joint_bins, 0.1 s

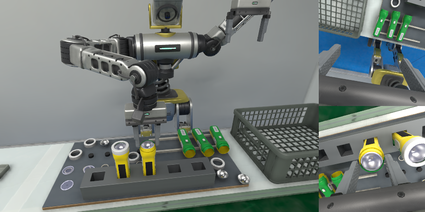R joints 97 27 -101 80 97 -84 52, 516 -128 188, 0 0 -100, 0 -100 0, 47. L joints -12 135 45 107 -40 97 -137, 326 237 452, 0 0 -100, 0 -100 0, 110. Torso joints 463. Base. Camera 957 -138 520, -89 10 -44, 12 99 -2

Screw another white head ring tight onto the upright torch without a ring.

130 129 129 129 129 126 129 124 128 128 128 128 128 128 128 255 128 128 128 128
